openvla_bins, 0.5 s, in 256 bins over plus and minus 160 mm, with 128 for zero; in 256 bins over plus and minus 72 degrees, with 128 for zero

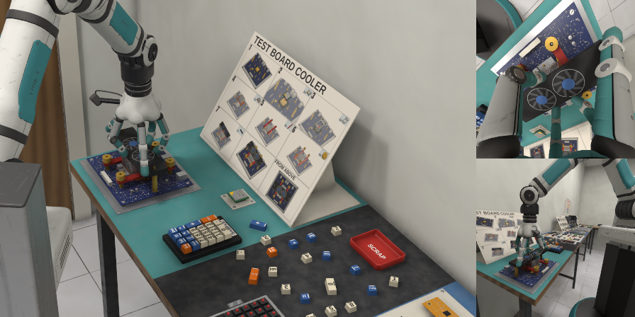R -227 -25 1833, -4 83 55, 87 -24 44, 59, tips 0 -38 147, 102 -33 138, 21 30 146, -21 30 146, -102 -33 138. Base. Camera 1085, 4 -83 -56

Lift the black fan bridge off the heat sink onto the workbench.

129 112 116 128 129 129 71 128 129 127 128 128 128 128 128 128 127 127 128 129 128 128 128 128 128
